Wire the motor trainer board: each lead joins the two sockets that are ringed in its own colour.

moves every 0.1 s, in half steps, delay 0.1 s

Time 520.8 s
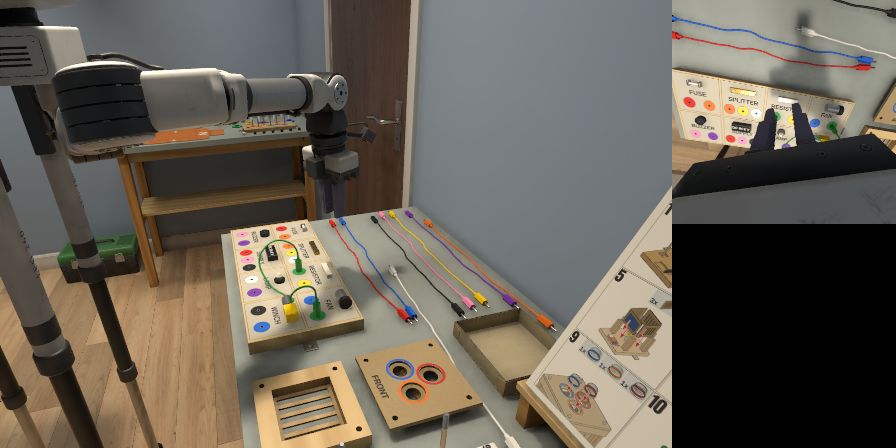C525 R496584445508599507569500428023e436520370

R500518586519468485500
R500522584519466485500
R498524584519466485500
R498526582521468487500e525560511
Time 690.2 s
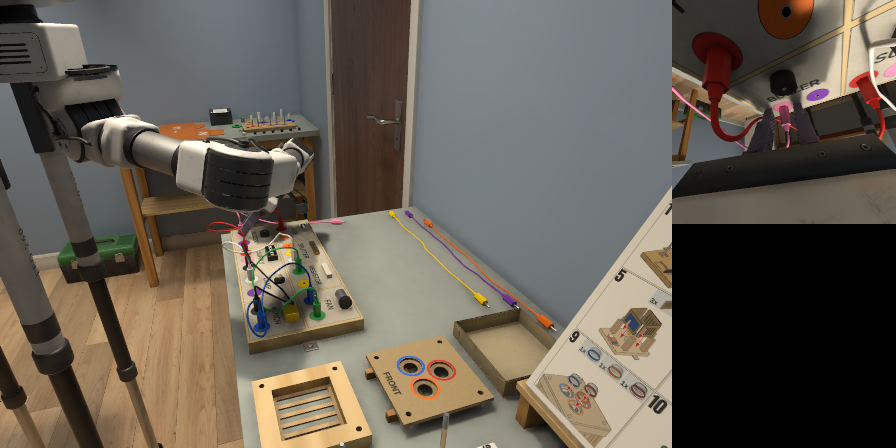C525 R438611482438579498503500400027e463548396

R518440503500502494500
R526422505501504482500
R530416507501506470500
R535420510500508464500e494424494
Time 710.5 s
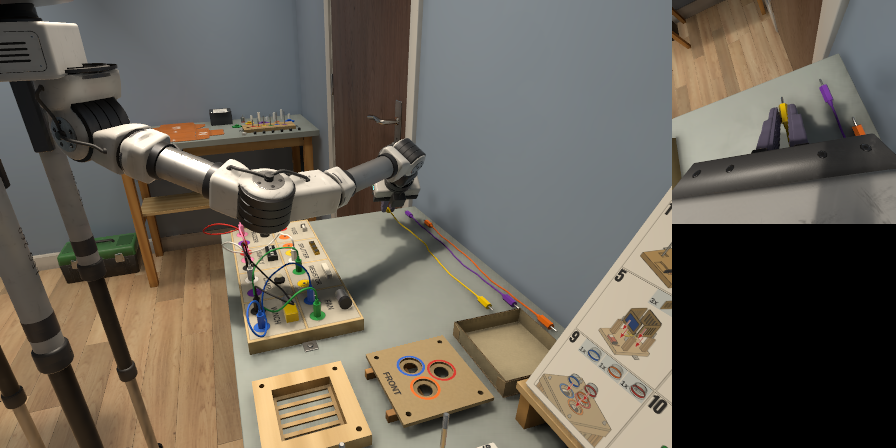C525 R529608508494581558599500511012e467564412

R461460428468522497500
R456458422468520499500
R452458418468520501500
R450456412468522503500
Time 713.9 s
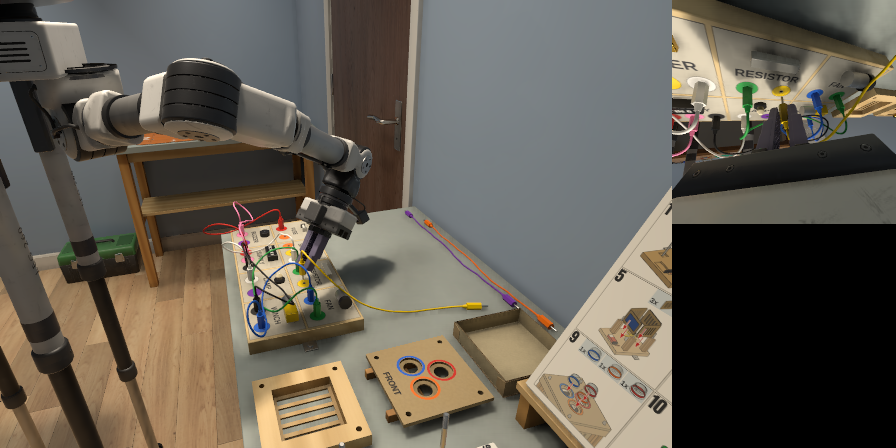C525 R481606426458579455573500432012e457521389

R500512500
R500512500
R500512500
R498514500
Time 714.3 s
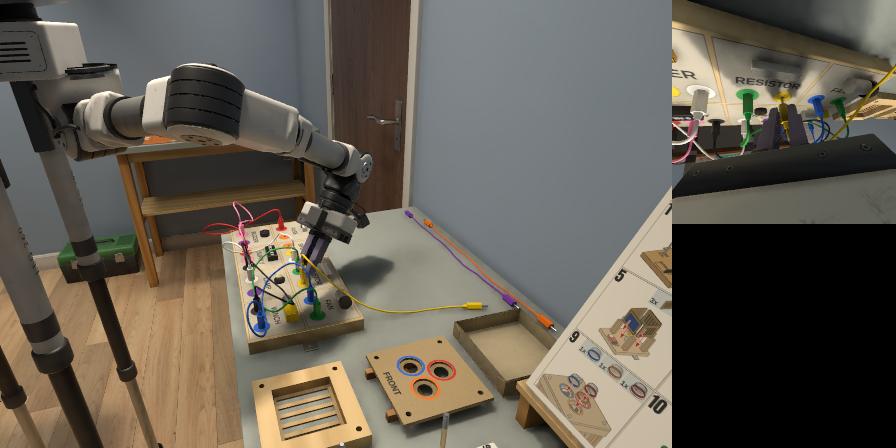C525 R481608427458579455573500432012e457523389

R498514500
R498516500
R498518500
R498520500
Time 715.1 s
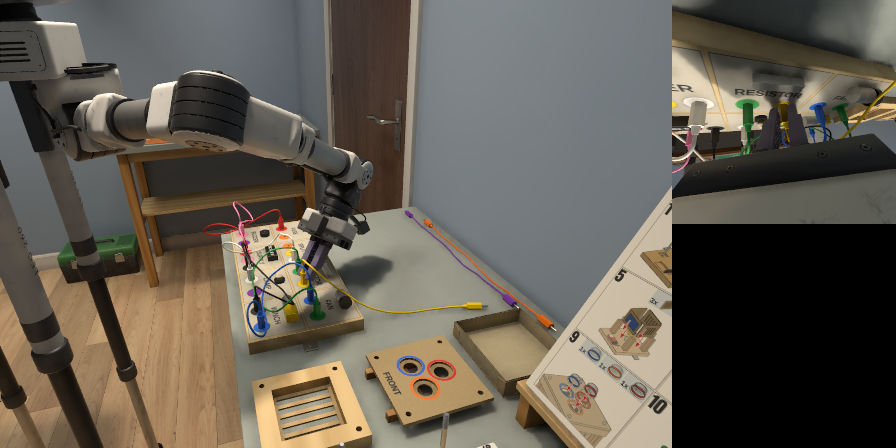C525 R481611427457578454573499432012e459525390

R500500500502500500500
hold
hold
hold
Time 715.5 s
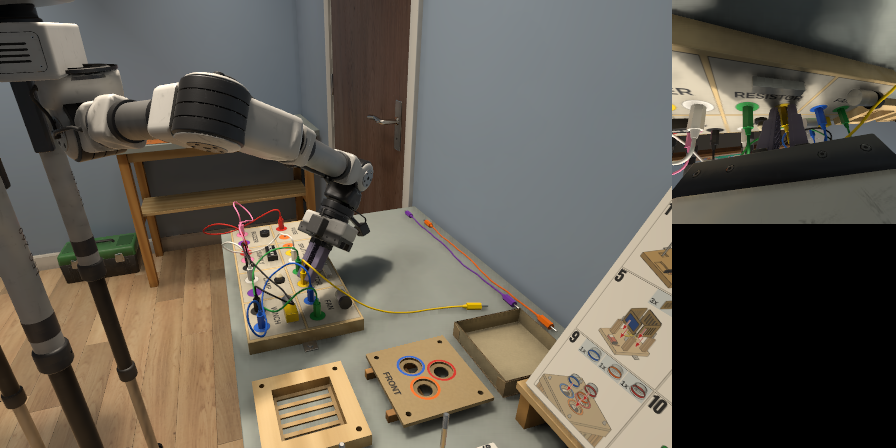C525 R481612427457578455573500432012e458525390

hold
hold
R498496502502500500500
R498498502
R500498502500500500500
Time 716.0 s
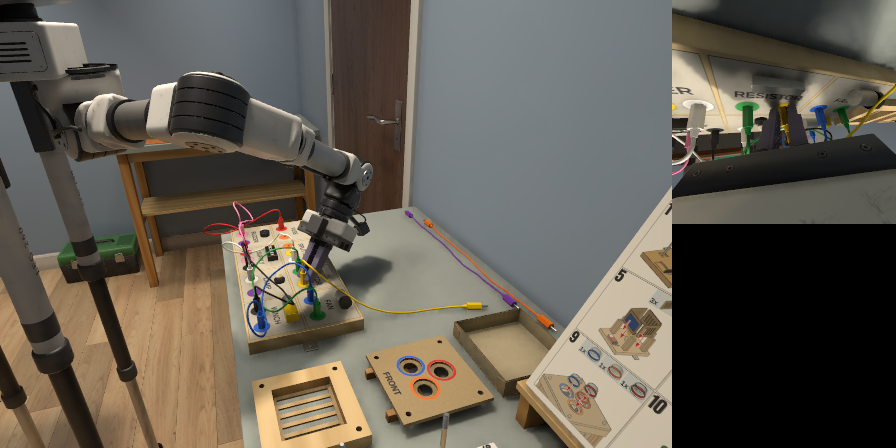C525 R481612426458579455573500432012e458525389

hold
hold
R498510502
R498518502
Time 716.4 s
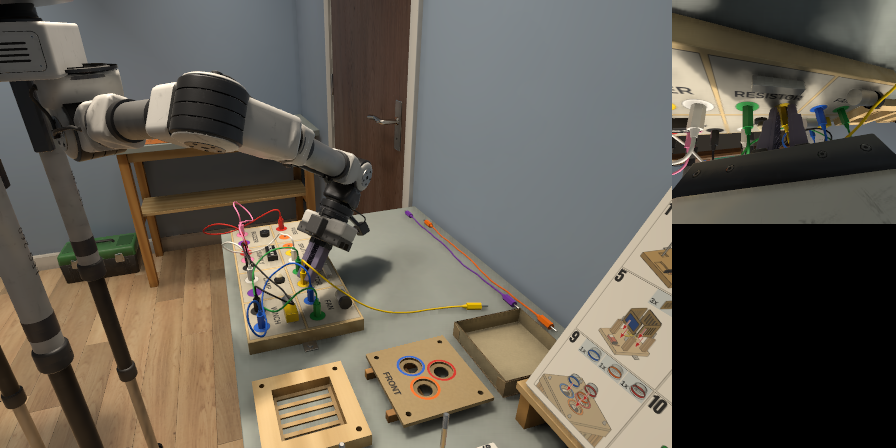C525 R481612427458579455573500432012e458525389

R498520502
hold
R498514500
R498508500
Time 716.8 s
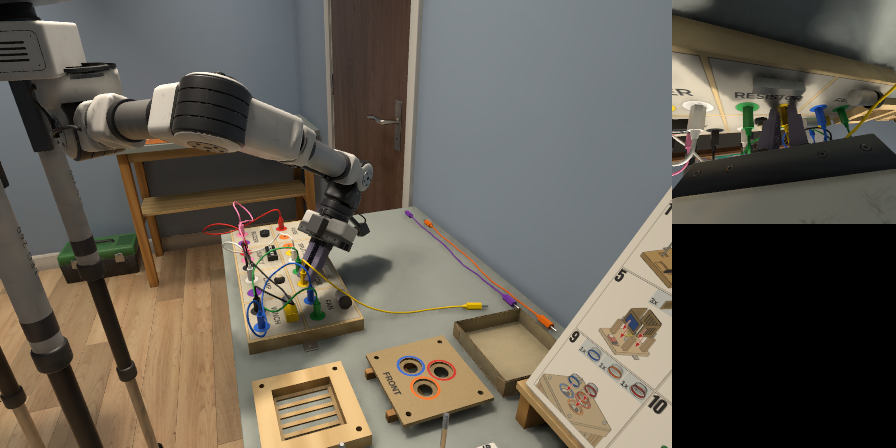C525 R481612427457578454573499432012e459525390

R498506500
hold
hold
R500500500500500500500
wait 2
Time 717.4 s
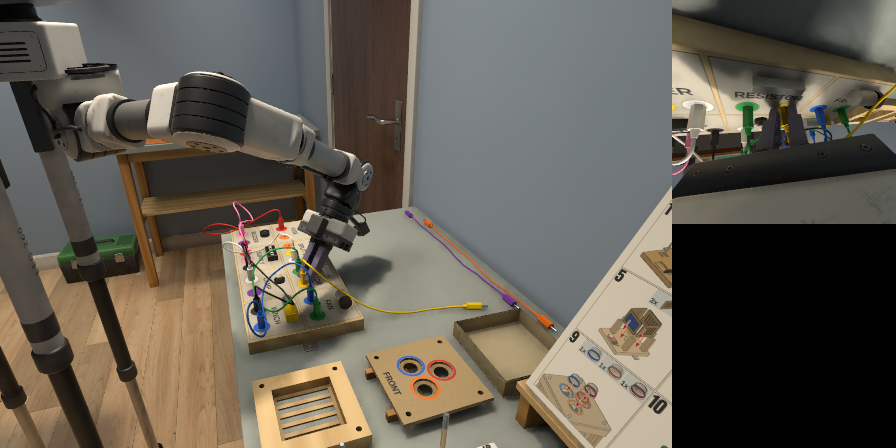C525 R481612427458578454573500432012e458525390

hold
R500500500500500500511
hold
hold
hold
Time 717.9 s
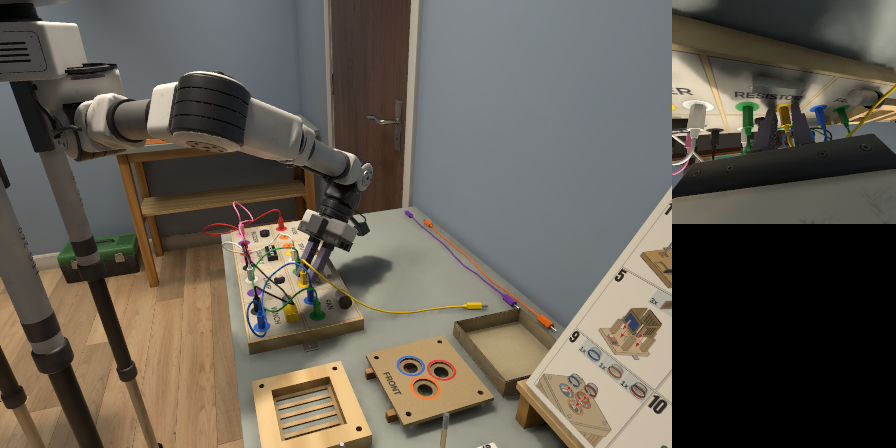C525 R481612427458578454573500432023e458525390

R502492502
R504474504502500500500
R508448506
R512420507
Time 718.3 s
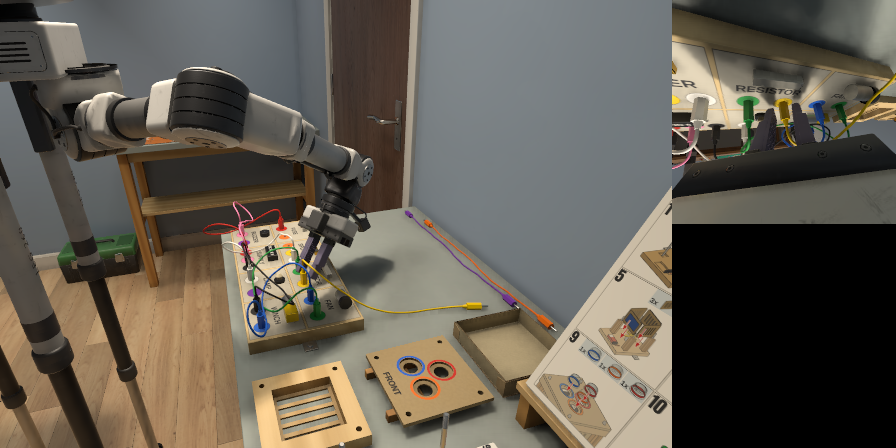C525 R482607427458579455573500432023e457521390

R520404507504504496500
R526406507511510487500
R532418503519516481500
R536434500523518477500
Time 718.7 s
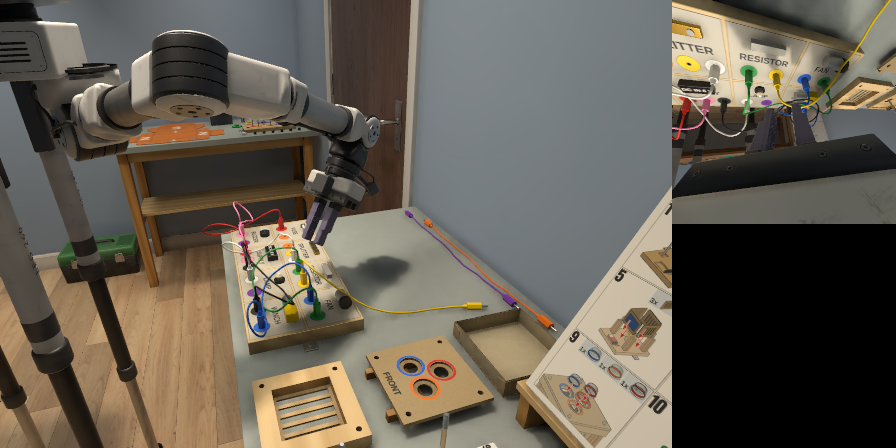C525 R487588429462585463569500428023e452510387

R542448496523518475500
R548460494523518473500
R556472491521518473500
R562486489519518473500
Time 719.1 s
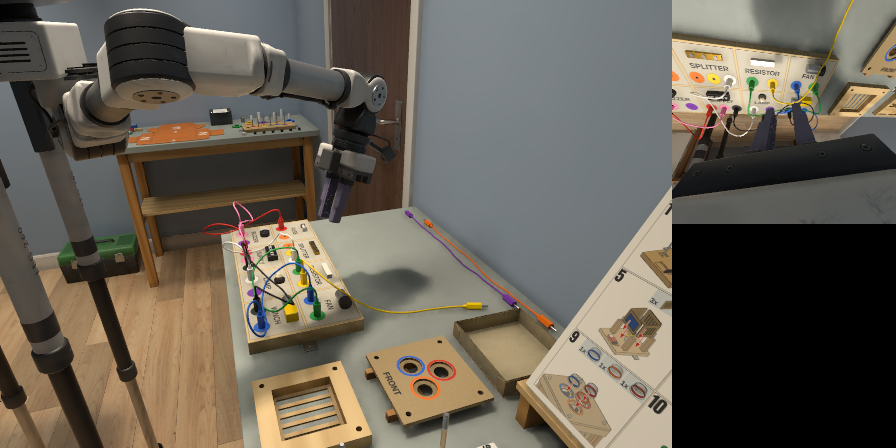C525 R497579428476595482559500419023e444507381

R566500489519518473500
R569510487519518471500
R571518483517518469500
R573528483517516469500
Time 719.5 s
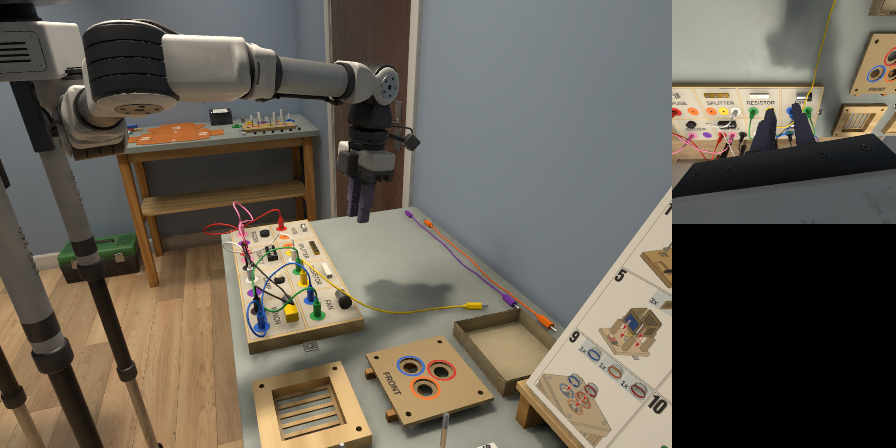C525 R511580425494600497548500412023e441511376

R575534483515516469500
R577542480515518469500
R579546480515518467500
R577552480513518467500
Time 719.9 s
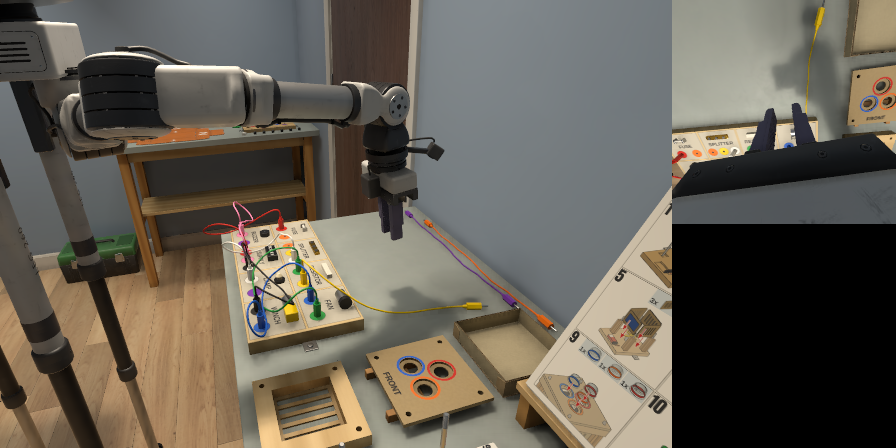C525 R527588421516598507537500407023e440519372

R573554481511518467500
R571554481508518466500
R567552481508516466500
R563548483508516466500
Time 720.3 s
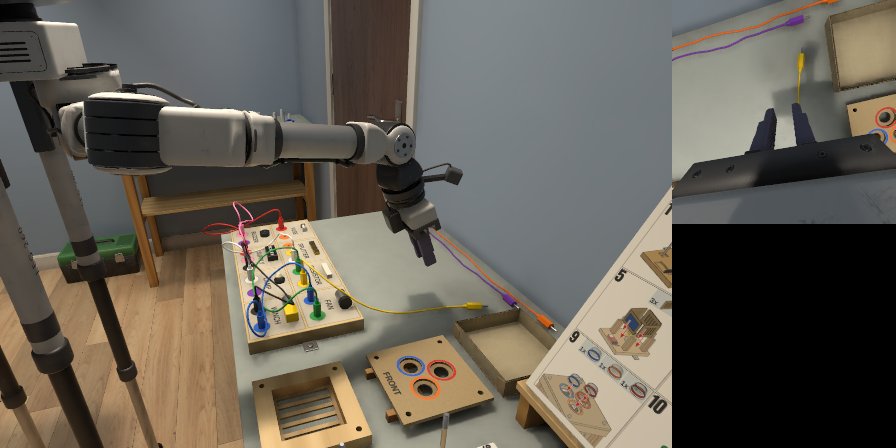C525 R542598416540591510525500403023e440529370

R557546483506518466500
R551542486506518466500
R543540488504518466500
R536534490504518464500
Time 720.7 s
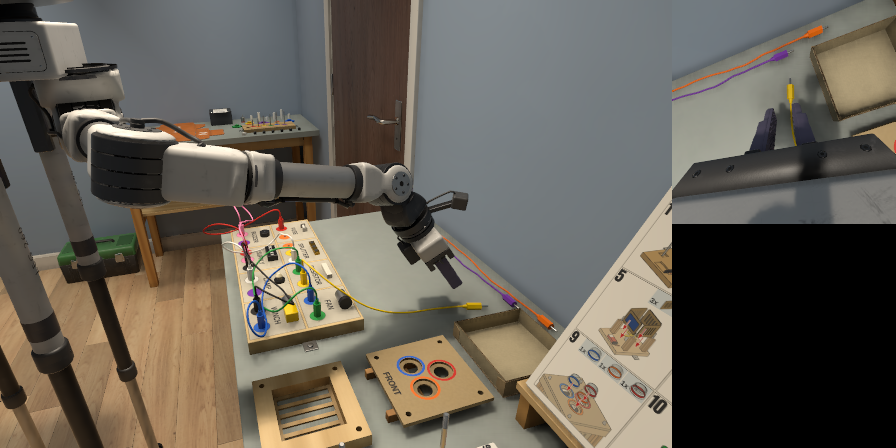C525 R553606413561579507512500401023e439538369

R528528495502516466500
R518518495501514472500
R512512497501512478500
R508510498501508484500
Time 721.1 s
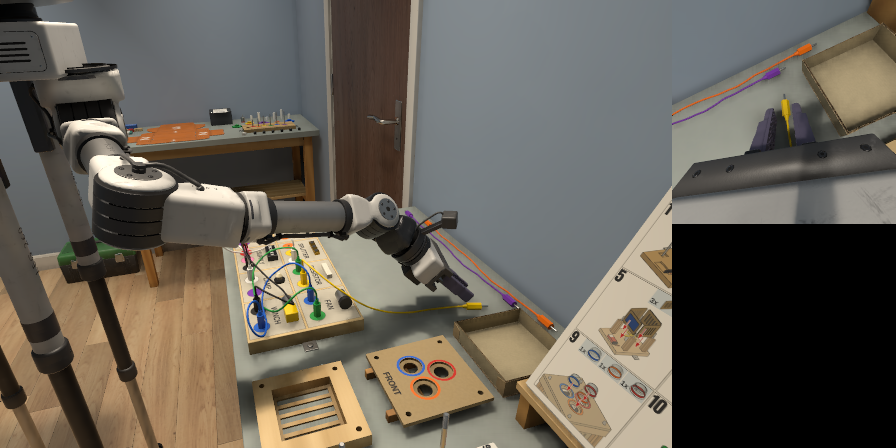C525 R557611411576565502502500400023e436551368

R504510498500504490500
R502508498
hold
hold
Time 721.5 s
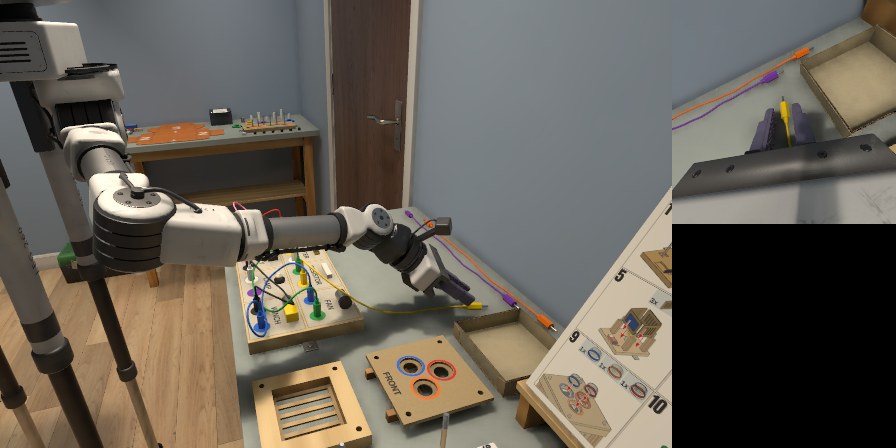C525 R558613411579562500500500400023e435556368

R500502502
hold
hold
R502500500
R506504500
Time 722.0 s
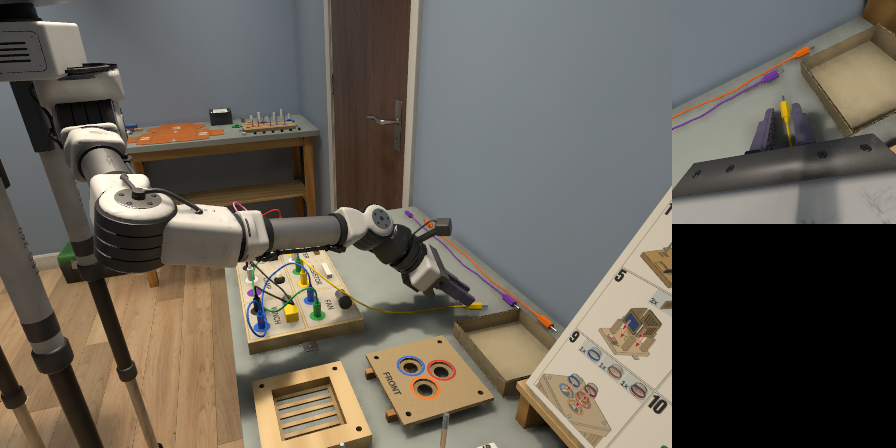C525 R558613411579562500500500400023e436556368

R508506500
R510508502
R510506504
R508508502
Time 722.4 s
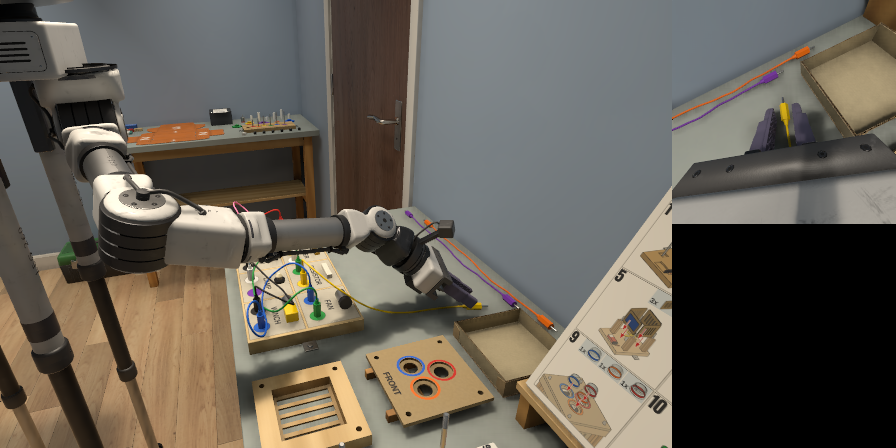C525 R560614411579562500500500400023e437557370

R506510500
R504512500
R504510500
R504512500
